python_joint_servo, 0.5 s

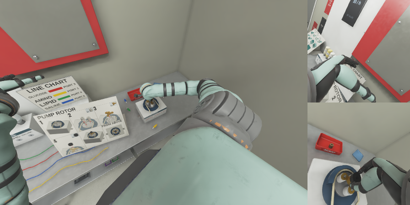R joints 21 61 -42 112 59 -112 140, 401 -379 154, -1 1 -100, 55 -84 -1, 14, tips 13 22 104, 12 57 105, 6 38 52. L joints 43 14 -21 125 32 -103 147, 507 45 522, 62 -75 -22, -76 -65 8, 81, tips 13 10 103, 18 -89 104, 3 -89 105. Torso joints 449. Base. Head -45 52. Camera 45 -55 725, 44 -44 -79, -71 -71 0
right.servo_j([0.370, 1.064, -0.737, 1.949, 1.034, -1.951, 2.446])
right.gripper.move(0.014)
right.move_thumb(0.013, 0.022, 0.104)
right.move_index(0.012, 0.057, 0.105)
right.move_middle(0.006, 0.038, 0.052)
left.servo_j([0.749, 0.242, -0.359, 2.183, 0.556, -1.800, 2.564])
left.gripper.move(0.081)
left.move_thumb(0.013, 0.010, 0.103)
left.move_index(0.018, -0.089, 0.104)
left.move_middle(0.003, -0.089, 0.105)
torso.move(0.449)
base.move(0.000, 0.000, 0.000)
head.move(-0.784, 0.903)

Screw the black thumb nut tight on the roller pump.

right.servo_j([0.310, 1.339, -0.817, 1.989, 0.776, -1.027, 1.497])
right.gripper.move(0.020)
right.move_thumb(0.013, 0.016, 0.104)
right.move_index(0.012, 0.062, 0.105)
left.servo_j([0.749, 0.241, -0.359, 2.186, 0.557, -1.804, 2.565])
head.move(-0.782, 0.901)
